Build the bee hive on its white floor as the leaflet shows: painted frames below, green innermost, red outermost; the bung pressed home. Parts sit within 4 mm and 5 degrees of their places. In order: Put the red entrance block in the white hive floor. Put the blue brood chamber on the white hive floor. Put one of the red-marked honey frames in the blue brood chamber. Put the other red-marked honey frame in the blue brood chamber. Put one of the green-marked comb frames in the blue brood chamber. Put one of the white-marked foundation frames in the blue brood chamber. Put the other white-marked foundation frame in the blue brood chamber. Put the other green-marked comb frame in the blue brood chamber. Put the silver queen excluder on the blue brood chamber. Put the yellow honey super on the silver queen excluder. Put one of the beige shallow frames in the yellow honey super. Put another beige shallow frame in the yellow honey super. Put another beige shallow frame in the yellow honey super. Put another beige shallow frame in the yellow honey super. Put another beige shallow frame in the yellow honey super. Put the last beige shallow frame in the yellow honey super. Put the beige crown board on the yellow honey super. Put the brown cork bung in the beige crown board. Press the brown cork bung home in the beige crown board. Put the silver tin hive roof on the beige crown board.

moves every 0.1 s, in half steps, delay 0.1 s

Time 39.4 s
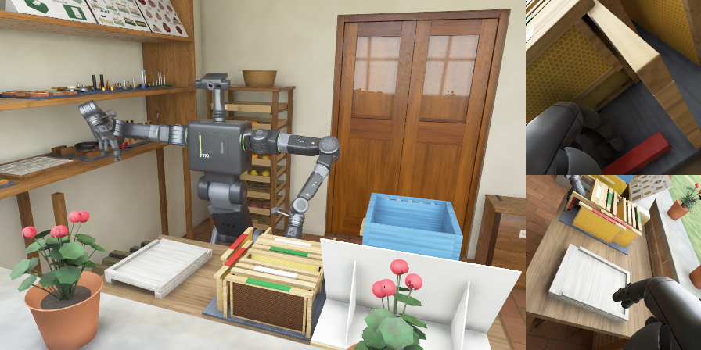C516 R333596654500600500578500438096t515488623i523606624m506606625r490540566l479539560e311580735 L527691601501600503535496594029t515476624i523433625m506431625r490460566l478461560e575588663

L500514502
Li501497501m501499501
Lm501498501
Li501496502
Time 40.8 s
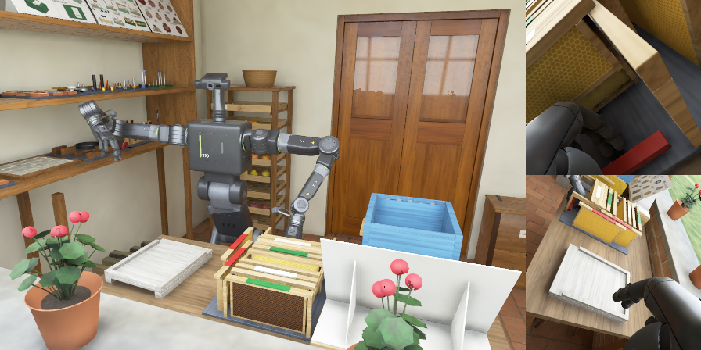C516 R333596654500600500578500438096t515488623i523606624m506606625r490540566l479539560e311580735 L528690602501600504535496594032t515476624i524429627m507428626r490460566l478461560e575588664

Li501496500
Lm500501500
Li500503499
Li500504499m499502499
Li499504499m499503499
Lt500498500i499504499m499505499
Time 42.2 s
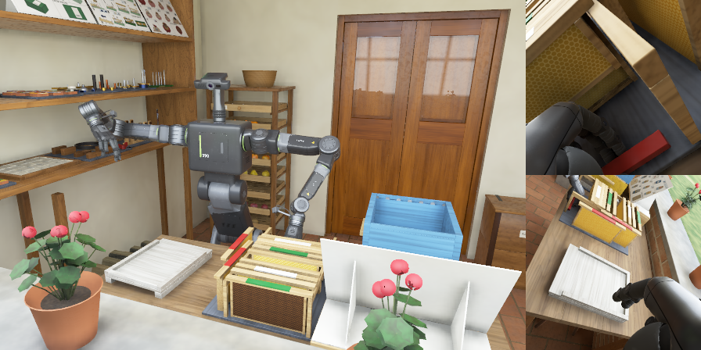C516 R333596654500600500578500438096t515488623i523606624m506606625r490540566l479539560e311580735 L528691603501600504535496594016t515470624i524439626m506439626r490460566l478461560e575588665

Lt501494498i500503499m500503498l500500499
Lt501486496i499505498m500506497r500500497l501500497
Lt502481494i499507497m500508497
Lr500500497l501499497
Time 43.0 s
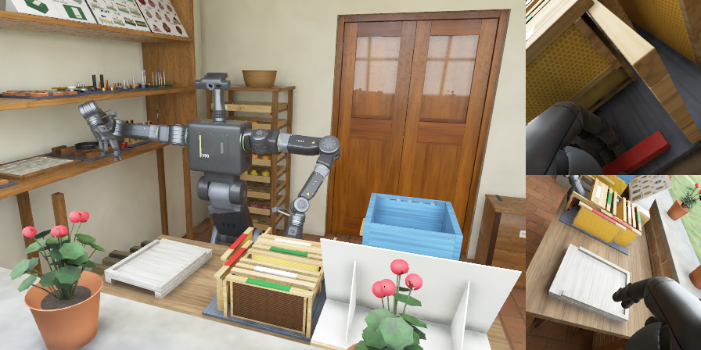C516 R333596654500600500578500438096t515488623i523606624m506606625r490540566l479539560e311580735 L528691603501600504535496594013t515469624i523441625m506441625r490460561l479460555e575588665

hold
L500498500r500499498l500499498
L500494500
L500486500
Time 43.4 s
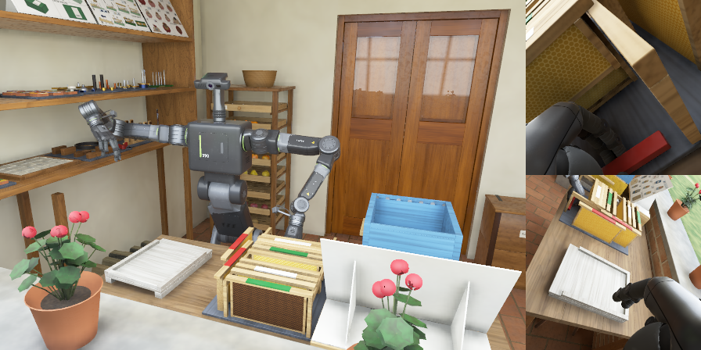C516 R333596654500600500578500438096t515488623i523606624m506606625r490540566l479539560e311580735 L528690603501600504535496593013t515469624i523441625m506441625r490459558l478460553e576588665

L500472498i499509497r500499499l500499499
L498458498
L498444500
L500432500r499499499
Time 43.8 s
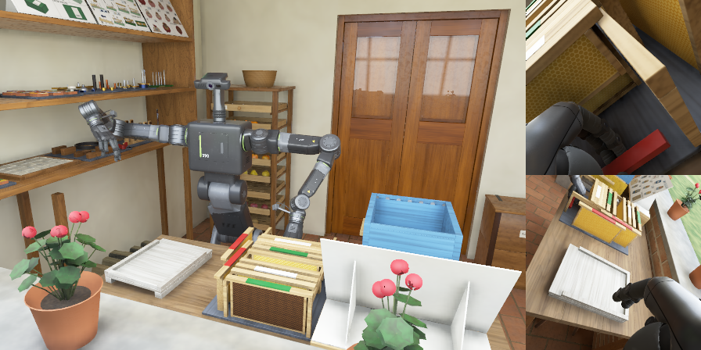C516 R333596654500600500578500438096t515488623i523606624m506606625r490540566l479539560e311580735 L528685603501600504535496594013t515469624i524441625m506441626r490458557l478458552e577585669

L500424500
L498418500e511482545
L498410500e509482547
L498406500
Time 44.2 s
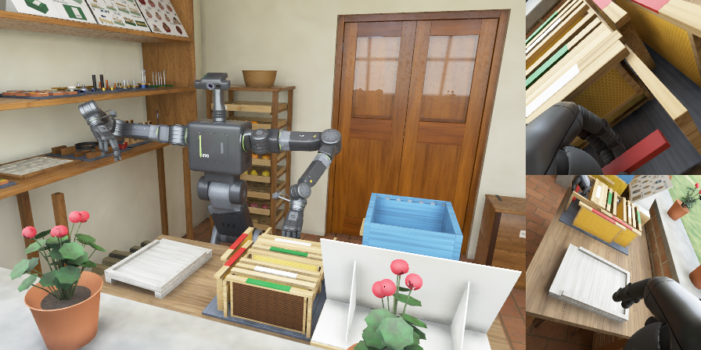C516 R333596654500600500578500438096t515488623i523606624m506606625r490540566l479539560e311580735 L528670603501600504535496594013t515469624i524441625m506441626r489458556l478458551e579581677

L498402500
L486410498
L469424493
L443446490
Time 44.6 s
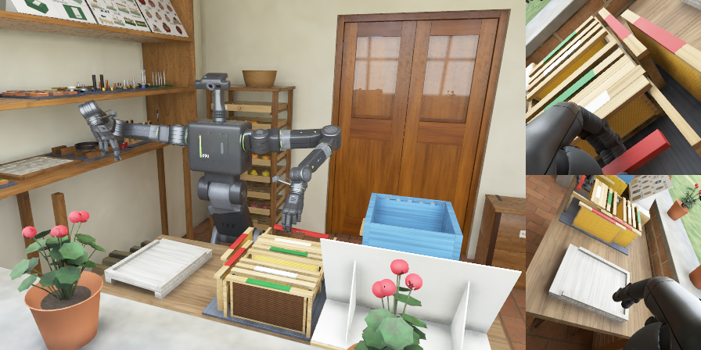C516 R333596654500600500578500438096t515488623i523606624m506606625r490540566l479539560e311580735 L526652603501600504535496594013t515469624i524441625m506441626r489458556l478458551e579578682

L416468487
L396484485
L386494485500502500500
L382498489
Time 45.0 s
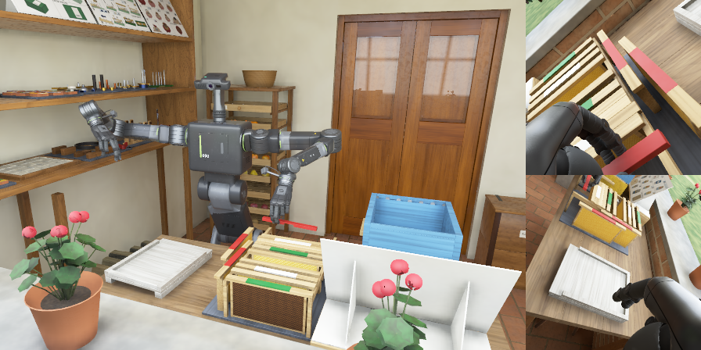C516 R333596654500600500578500438096t515488623i523606624m506606625r490540566l479539560e311580735 L510647601501600504535496593013t515469624i524441625m506441626r489458556l478458551e577583669

L379500493500502500500
L377500498500502500500
L377498502e434538391
L380498505498502500500
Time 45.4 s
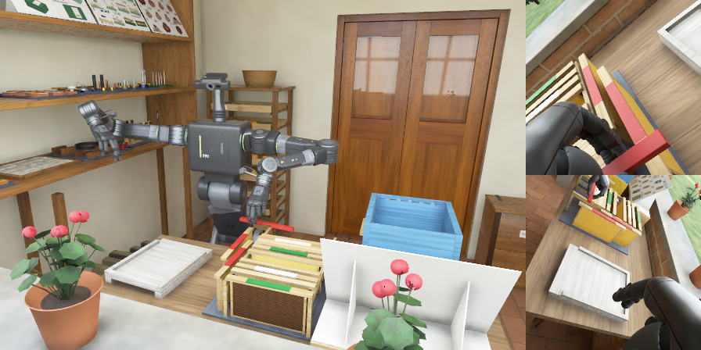C516 R333596654500600500578500438096t515488623i523606624m506606625r490540566l479539560e311580735 L487647599501600504537495593013t515469624i524441625m506441626r489458556l478458551e567592648

L380498509
L381500513500502500500
L383502517500502500500
L384504521500502500500e391526424
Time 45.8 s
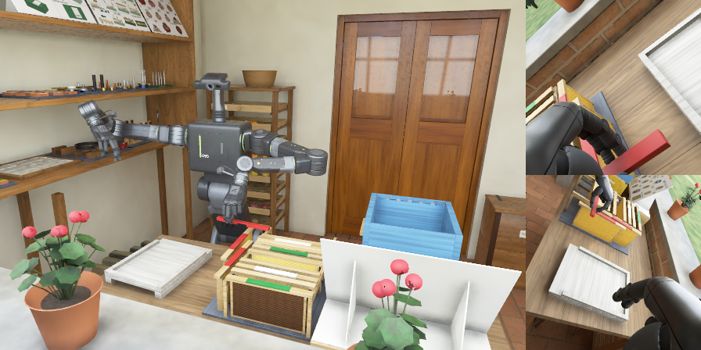C516 R333596654500600500578500438096t515488623i523606624m506606625r490540566l479539560e311580735 L464647601501600504538496593013t515469624i524441625m506441626r489458556l478458551e549598629

L386510525500502500500e386526434
L388518528500502500500e385526444
L393530530500502500500
L397540534
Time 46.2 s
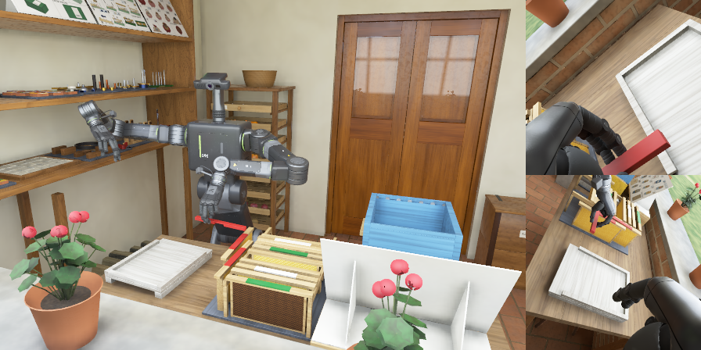C516 R333596654500600500578500438096t515488623i523606624m506606625r490540566l479539560e311580735 L441650605502600504539495592013t515469624i524441625m506441626r489458556l478458551e527604618

L401550535500502500500
L404554539
L406556539498502502500e397538499
L408554542498502502500e400536505
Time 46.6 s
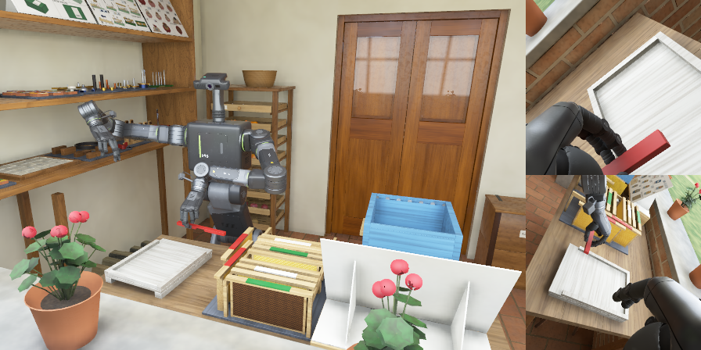C516 R333596654500600500578500438096t515488623i523606624m506606625r490540566l479539560e311580735 L421659612502600504540495592013t515469624i524441625m506441626r489458556l478458551e506612615

L412554542e403534513
L422554539500502500500
L437552531
L460550523
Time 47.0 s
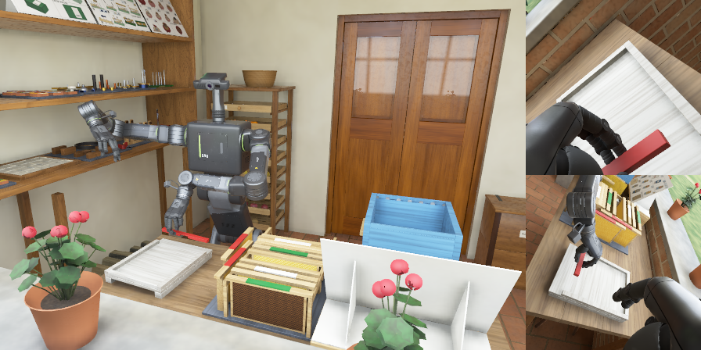C516 R333596654500600500578500438096t515488623i523606624m506606625r490540566l479539560e311580735 L404670619502600504541496591013t515469624i524441625m506441626r489458556l478458551e489619618

L481542512
L496532504
L502522502
L504510500
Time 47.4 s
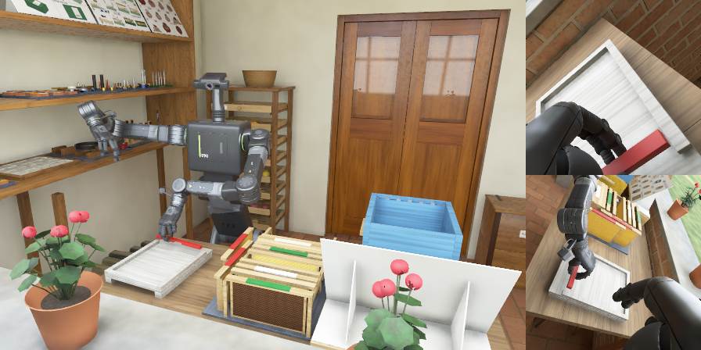C516 R333596654500600500578500438096t515488623i523606624m506606625r490540566l479539560e311580735 L400678621502600504541496591013t515469624i524441625m506441626r489458556l478458551e487623621

L502502500
hold
hold
hold
hold
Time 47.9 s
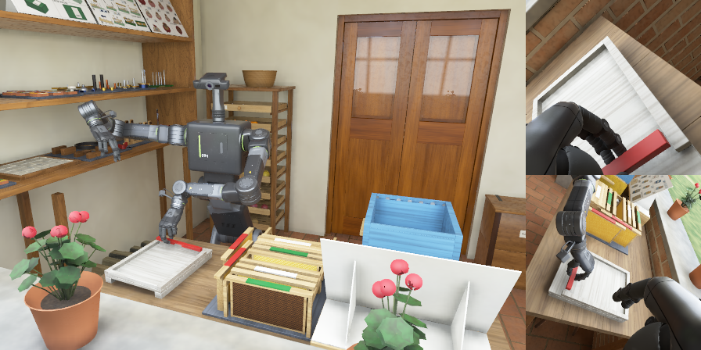C516 R333596654500600500578500438096t515488623i523606624m506606625r490540566l479539560e311580735 L401679621502600504541496591013t515469624i524441625m506441626r489458556l478458551e487623621

hold
L504496502
hold
L504496502
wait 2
L502500502500502500500
L502502502
L502504502500502500500
hold
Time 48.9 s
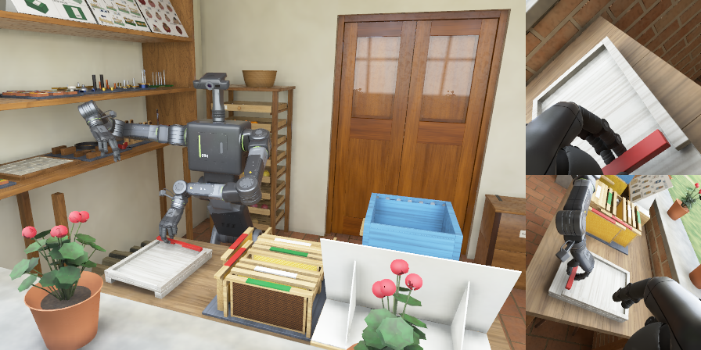C516 R333596654500600500578500438096t515488623i523606624m506606625r490540566l479539560e311580735 L401679621502600504542496591013t515469624i524441625m506441626r489458556l478458551e487623621

L502504502
L502508502
L502512502
L502512502
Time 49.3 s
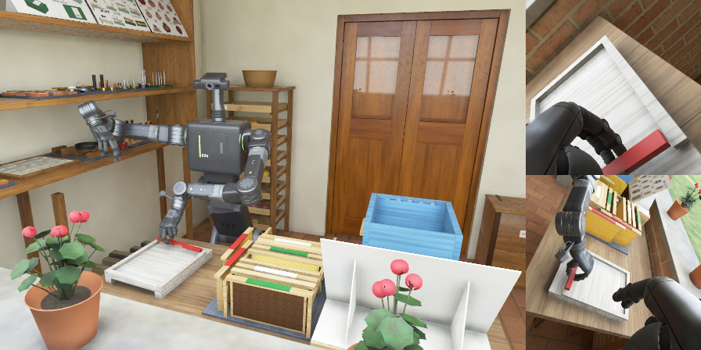C516 R333596654500600500578500438096t515488623i523606624m506606625r490540566l479539560e311580735 L401681621502600504542496591013t515469624i524441625m506441626r489458556l478458551e487624621

L502512502
L502512502e496500500
L502510500
L502506500
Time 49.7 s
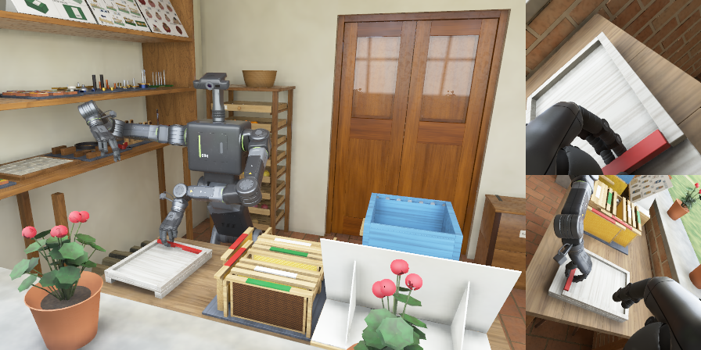C516 R333596654500600500578500438096t515488623i523606624m506606625r490540566l479539560e311580735 L401684621502600504542496591013t515469624i524441625m506441625r489458556l478458551e487625621

hold
hold
hold
Lt501492498i499505498m500504498
Lt500501500i500501500m500501500
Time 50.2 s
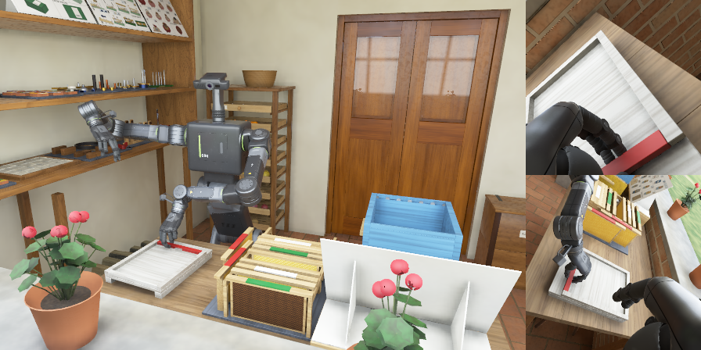C516 R333596654500600500578500438096t515488623i523606624m506606625r490540566l479539560e311580735 L401685621502600504542496591013t515469624i524441625m506441625r489458556l478458551e487625622

Li500499500m500499500
Lt500501500i500498500m500498500
Lt500501500i500497500m500497500
Lt500502500i500497500m500497500
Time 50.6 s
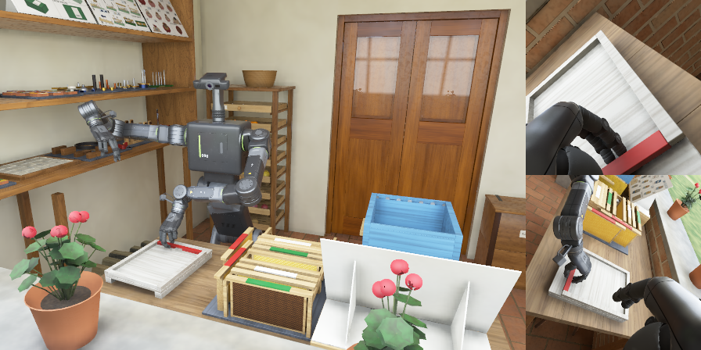C516 R333596654500600500578500438096t515488623i523606624m506606625r490540566l479539560e311580735 L401685621502600504542496591018t515471624i524439626m506439626r489458556l478458551e487625622

Lt500508500i500490500m500490500r500501502l501502502
Lt500507500r500502506l500501503
Lt500504500i500492500m500493500l501502506
Lt500501500i500495500
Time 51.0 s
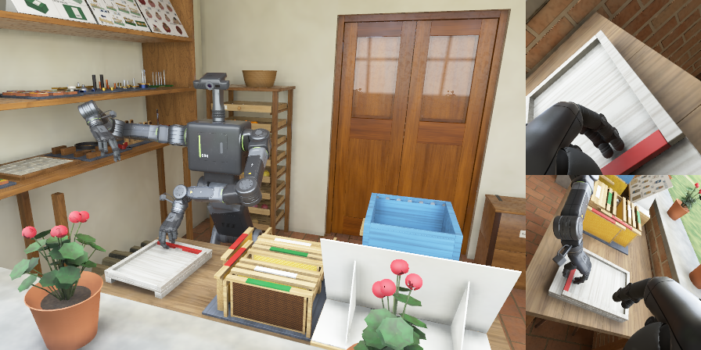C516 R333596654500600500578500438096t515488623i523606624m506606625r490540566l479539560e311580735 L401684621502600504542496591034t515478624i524429625m506429625r490459561l478460555e487625622

Lr500500502l500500503
Lr500500502l500500502
hold
Lr500500502
L502496500r500500502l501500501
L502490502i500501500
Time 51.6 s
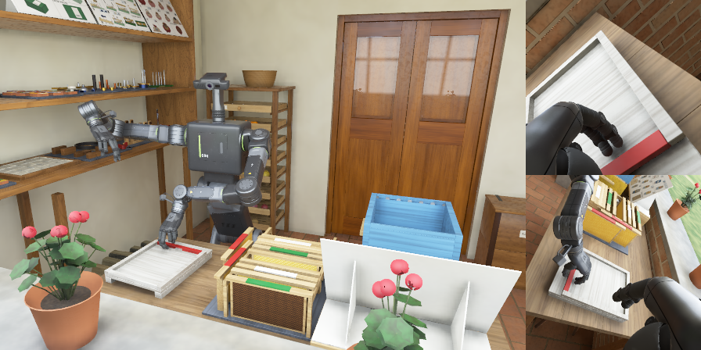C516 R333596654500600500578500438096t515488623i523606624m506606625r490540566l479539560e311580735 L401684621502600504542496591035t515478624i524427625m506429626r490460565l478461559e487625622

L502474502
L502454502
L502444500i500501500
L502444500
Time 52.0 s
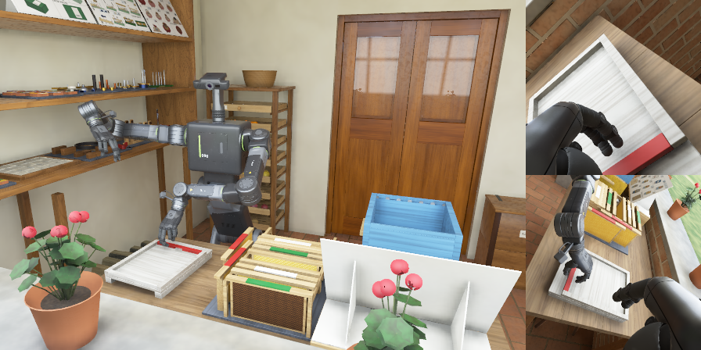C516 R333596654500600500578500438096t515488623i523606624m506606625r490540566l479539560e311580735 L401679621502600504542496591035t515478624i524428625m506428626r490460566l479461559e487622620

L502456500
hold
L502492502
hold
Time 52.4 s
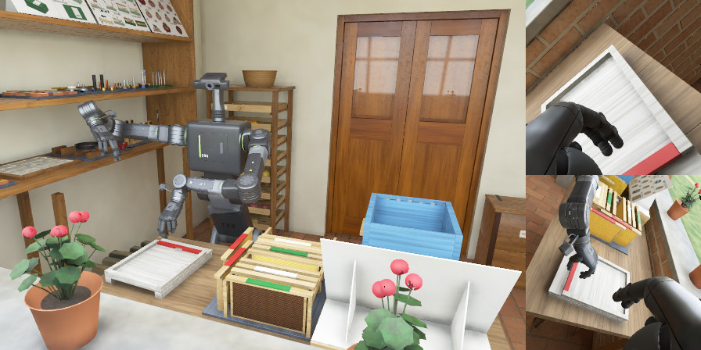C516 R333596654500600500578500438096t515488623i523606624m506606625r490540566l479539560e311580735 L401672621502600504542496591035t515478624i524428625m506428626r490460566l479461559e487620619

hold
R508498497t500505501i500491501m500494500 L506490497500504500500e503488494
R515498494500498500500t500511501i500486501m500489500 L509480493500510500500e513480489
R527496485500494500500t500511501i501486500m500488500 L518462484498520500500e530466481
R538496478500492500500t500513500i501489500m500488500 L526448479500528502500
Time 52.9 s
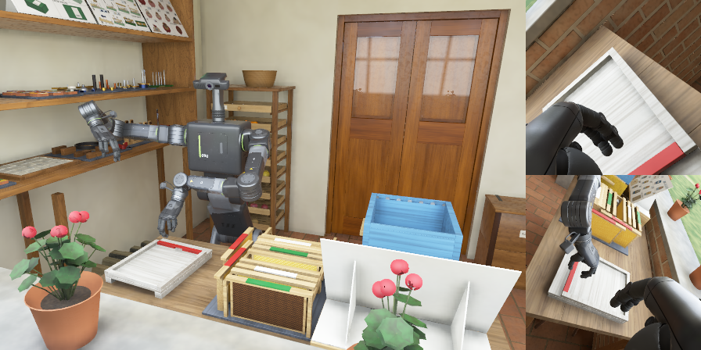C516 R335596652500600500579500439081t515497624i523592625m506596625r490540566l479539560e311579734 L402669620502600504548496588035t515478624i524428625m506428626r490460566l479461559e490617617

R547496471500492500500t500512500i500488500m500488500 L535432468500536502500
R553496468500490500500t500512500i500487500m500488500 L538424466500540502500
R557496466500490500500t500513500i500488500m500488500 L538418464498542502500
R557496466500490500500t500511500i500495500m500488500 L538418466500544502500
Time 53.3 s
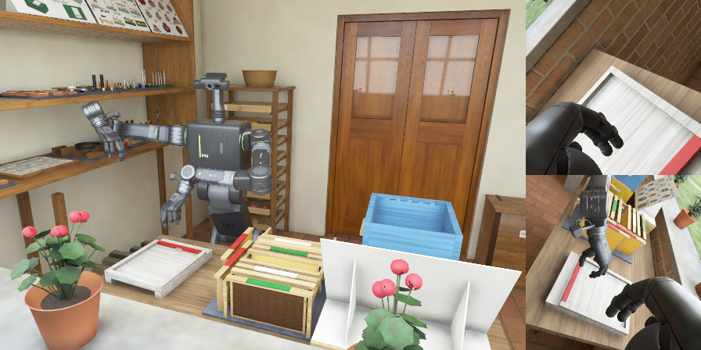C516 R344596646500600500583500444052t515512624i524577625m506581625r490540566l479539560e311578726 L408656614502600502568497573035t515478624i524428625m506428626r490460566l479461559e503607613

R555498466498490500500t500510500i500495500m500495500 L538416464500544500500
R555498466498490500500t500502500m500495500 L538416466500544500500
R555496466500490500500t500503500m500497500 L538418464500544502500e554442500
R557496466500490500500t500505499i500497499m500496499r500500499l500500499 L540418463500544502500
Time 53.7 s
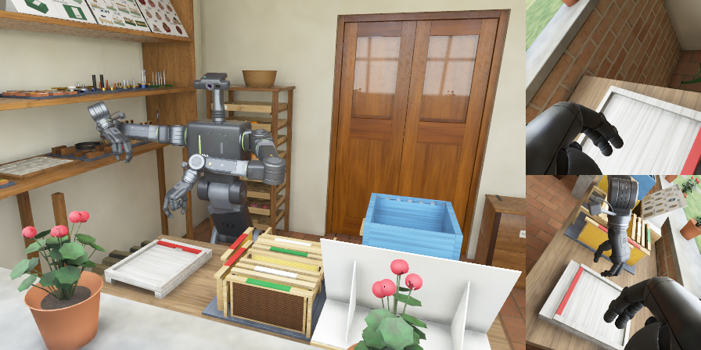C516 R354596639500600500587500450038t515520624i524572625m506573625r490540566l479539560e312577716 L415640607502600502586497550035t515478624i524428625m506428626r490460566l479461559e515596613

R555496466500490500500t501521495i499490498m500490497r500500497l500500498 L540418463500544502500
R557498466498490500500t500503500i500498500m500498500r500500499l501500500 L540416465498544502500
R555496466498488500500t500495501i500503501m500502501r500500501 L540418465498544502500
R555496468500490500500l500500501 L538420466500544500500
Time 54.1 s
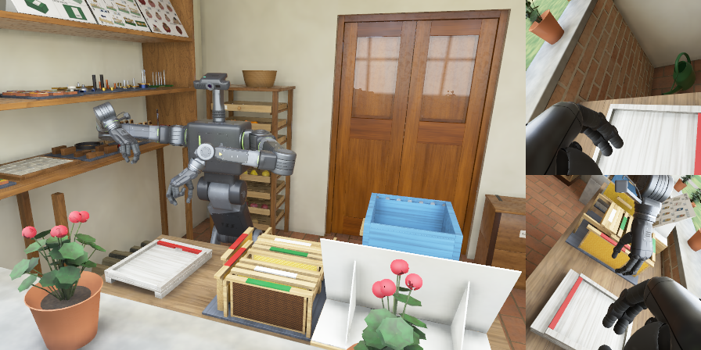C516 R364595632500600500590500456026t515527624i524569625m506569625r490540565l479539559e314576706 L423624599501600501597499524035t515478624i524428625m506428626r490460566l479461559e522589614

R555496468500490500500 L538418464500544500500
R557498466500490500500 L538416466500544500500
R555498466500490500500 L538418466500544502500
R555496466500490500500 L539418468498544502500
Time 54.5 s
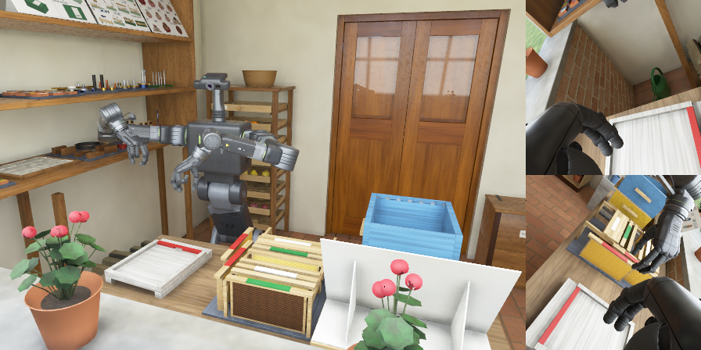C516 R375595626500600500593500462034t515522624i524571625m506571625r490540566l478539560e318575695 L430609592501600501600499495035t515478624i524428625m506428626r490460566l479461559e522585614

R549496470498490500500 L537426468498540500500
R543496473498492500500e522486461 L531436474498536500500
R530498483498494500500e517488472 L522454481500526500500
R519496490500496500500 L513468491500516500500
